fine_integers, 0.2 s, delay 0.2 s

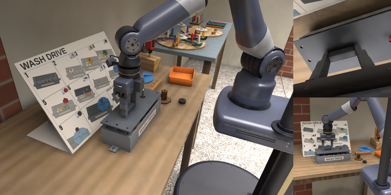R 430 333 99, 0 0 -100, 0 -100 0, 55. Base. Camera 154 855 493, 33 -79 -51, -91 -41 4
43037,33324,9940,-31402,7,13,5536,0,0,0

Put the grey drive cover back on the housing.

43057,33263,9527,-31424,13,14,4582,-3,0,-4
